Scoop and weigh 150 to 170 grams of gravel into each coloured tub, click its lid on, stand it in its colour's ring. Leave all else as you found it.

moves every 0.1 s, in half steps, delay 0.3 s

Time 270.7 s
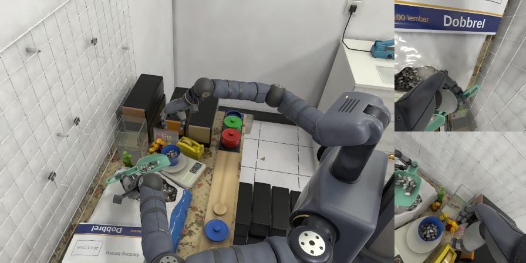C542 R481715493495600498401495515044t515517624i524576625m506577625r491540566l479539560e583687511 L438726436439511579497401511000t518460624i517446626m504449626r489451619l473449609e488681329

L500496507499498502500
L500494514497496505500
L499490528494494510500
L501488540493492512500
L503484549491488515500
L505484553489488517500
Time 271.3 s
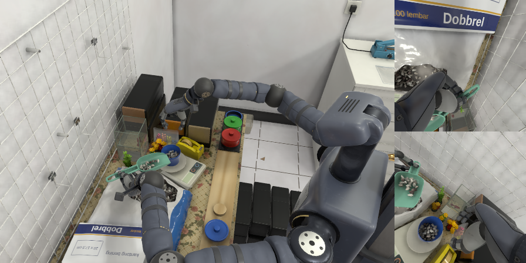C542 R481715493495600498401495515044t515517624i524576625m506577625r491540566l479539560e583687511 L437725438438511577499401513000t518460624i517446626m504449626r489451619l473449609e488681330

L505482553490488520500e502484572
L507480546490490520500e505486569
L510476534486492522500t497472486m501509495r500503498e506486558
L511474523484496526500
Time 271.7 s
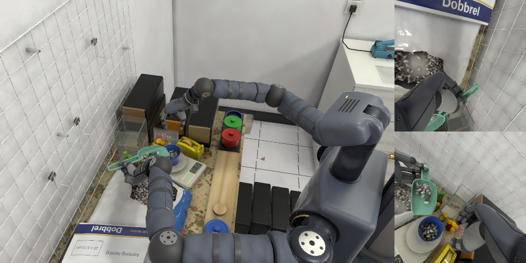C542 R481715493495600498401495515044t515517624i524576625m506577625r491540566l479539560e583688511 L438721450430508571511403521000t518460624i517446626m504449626r489451619l473449609e487679347

L517476515483498527500
L517476511485500528500
L517476511486500527500
L517478511486500522500
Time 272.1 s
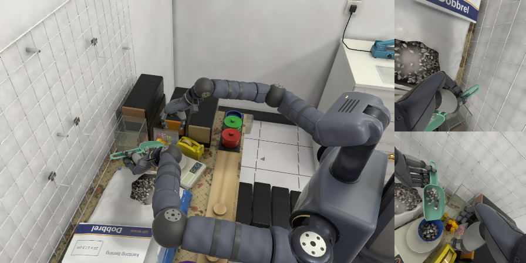C542 R481715493495600498401495515044t515517624i524576625m506577625r491540566l479539560e583688511 L439717455427503568525408531000t518460624i517446625m505448626r488450619l473449609e488677356

L514480508489500517500
L513482506492500514500
L511486505493498512500
L510488506493498512500
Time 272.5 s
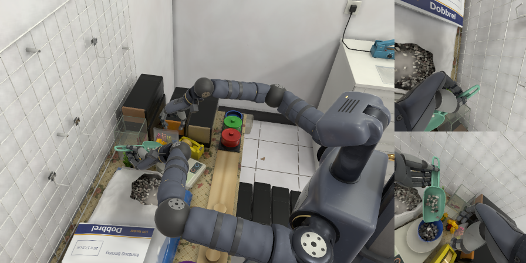C542 R481715493495600498401495515044t515517624i524576625m506577625r491540566l479539560e583688511 L443712457427497568541418541000t518460624i518446625m505448626r488450619l473449609e489674362

L510490506495500511500
L510490506495500511500
L513488506494500510500
L514484508493500512500
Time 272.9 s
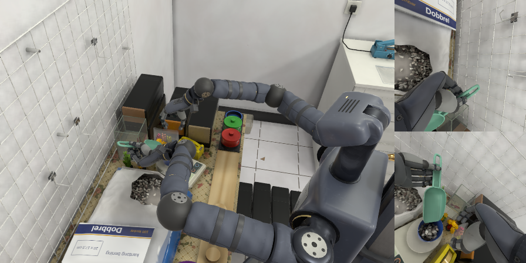C542 R481715493495600498401495515044t515517624i524576625m506577625r491540566l479539560e583688511 L445708459427494568548425545000t518460624i517446625m505448626r488450619l473449609e490673365

L514484508492500514500
L514484508493500512500t499472486i502517492r501503499
L510488506495500509500
L505494503497500505500
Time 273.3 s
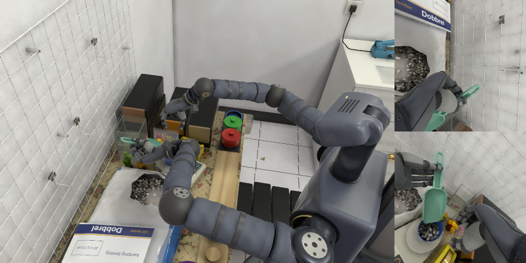C542 R481715493495600498401495515044t515517624i524576625m506577625r491540566l479539560e583688511 L448705460428491568555433549000t518460624i517446625m505448626r488450619l473449609e491671369

L503498499
hold
hold
hold
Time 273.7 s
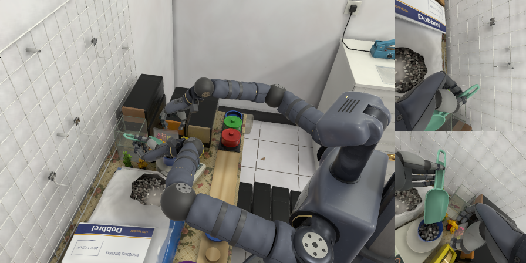C542 R481715493495600498401495515044t515517624i524576625m506577625r491540566l479539560e583688511 L450704461428489569558437551000t518460624i517446625m505448626r489451619l473449609e492670370

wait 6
Lr500501499
L497498501500502500500
L491494499500506500500
L481490493501512498500
L469492481503524495500e486484439
L462498470503536495500
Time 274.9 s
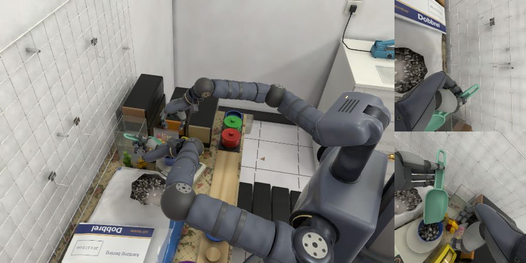C542 R481715493495600498401495515044t515517624i524576625m506577625r491540566l479539560e583688511 L449703461428489569558437551000t518460624i517446625m505448626r489450619l473449609e492670370

L465510457503544495500
L470520453501546494500
L475524461500542496500e491532400
L475522468501538498500e493574409
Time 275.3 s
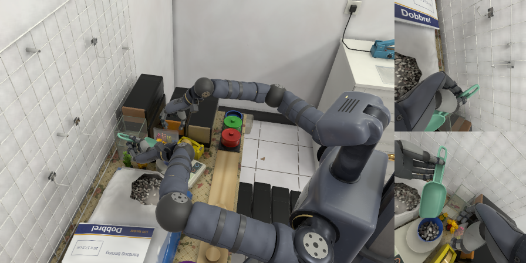C542 R481715493494600498401495515044t515517624i524576625m506577625r491540566l479539560e583688511 L444702458440490580564435540000t518460624i517446625m505448626r488450619l473449609e489668358

L470522469500536500500e498580423
L454530464500538504500e504558437
L450538467501538506500e505540461
L457548474501530503500e502530485
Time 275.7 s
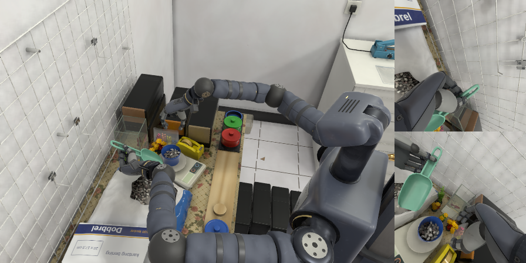C542 R481714493494600498401495515044t515517624i524576625m506577625r491540566l479539560e583687511 L439707450470490595571432516000t518460624i517446625m505448626r488450619l473449609e487680333

L471554487499518497500e501530503
L487556494499508494500t500472485i503518492m500510494r500501500
L504552498
L517546496499500497500
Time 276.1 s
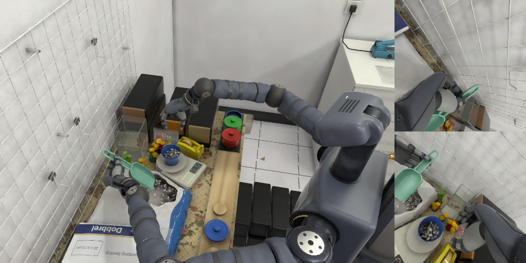C542 R481715493495600498401495515044t515517624i524576625m506577625r491540566l479539560e583688511 L431715444492490599575434499000t518460624i517446625m505448626r488450619l473449609e488686328

L522538495499498497500e508546484
L529532495497496498500e509546482
L532530494493494496500e509540485
L534522495488492493500e508522486
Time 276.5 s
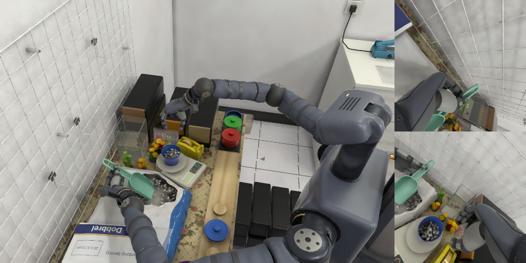C542 R481715493495600498401495515044t515517624i524576625m506577625r491540566l479539560e583687511 L431726444495490599573432497000t518460623i517446625m505448626r488450619l473449609e489694328

L536522492486490489500e505516491
L536518492484488488500
L533516488486486489500
L531510488490488494500
